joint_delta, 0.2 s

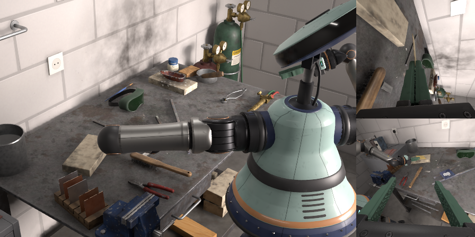R joints 48 38 -10 121 -77 83 5, 390 -91 398, 17 91 -38, 90 -30 -32, 80. L joints 67 82 -104 116 -17 -52 18, 505 441 127, 89 27 -36, 37 2 93, 0. Torso joints 424. Camera -1057 577 1107, 85 -18 -50, -18 -98 3

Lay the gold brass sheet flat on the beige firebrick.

L501515519407526590493499
